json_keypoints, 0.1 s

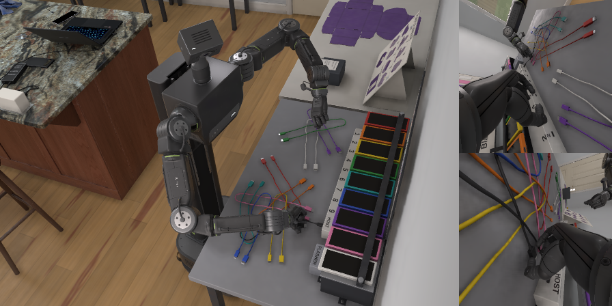R 527 -126 6, 50 25 -83, -45 89 0, 15, tips 14 20 91, 14 58 91, 5 37 63, -8 34 56, -18 33 50. L 409 256 140, 34 7 -94, -20 98 0, 15, tips 14 -20 90, 14 -59 91, 5 -37 62, -8 -34 55, -18 -33 50. Base. Camera 984 -962 1370, -47 52 -71, 81 57 -11
{"right": {"points": [466.6, -156.4, 105.2, 534.4, -141.9, 5.8, 518.6, -110.7, 5.7], "thumb": [13.9, 20.0, 90.6], "index": [14.1, 58.5, 91.3], "middle": [5.1, 36.8, 62.5], "ring": [-8.4, 33.7, 56.0], "little": [-17.7, 33.1, 50.4]}, "left": {"points": [368.9, 247.7, 252.9, 405.8, 273.2, 140.2, 412.7, 238.5, 140.2], "thumb": [14.2, -19.8, 90.1], "index": [14.0, -59.0, 91.4], "middle": [5.5, -36.6, 61.9], "ring": [-8.0, -33.6, 55.1], "little": [-18.0, -32.7, 50.1]}, "base": [0.0, 0.0, 0.000]}

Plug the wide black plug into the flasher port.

{"right": {"points": [466.5, -156.4, 99.6, 534.4, -141.8, 0.2, 518.5, -110.5, 0.1], "thumb": [13.9, 20.7, 90.3], "index": [14.0, 59.0, 91.1], "middle": [5.8, 36.8, 62.2], "ring": [-8.5, 34.6, 55.4], "little": [-17.5, 33.1, 50.6]}, "left": {"points": [368.9, 247.7, 252.8, 405.8, 273.2, 140.1, 412.7, 238.4, 140.1], "thumb": [14.1, -18.9, 90.1], "index": [13.8, -59.0, 91.2], "middle": [5.5, -36.4, 61.8], "ring": [-8.0, -33.7, 54.9], "little": [-17.8, -32.7, 50.1]}}
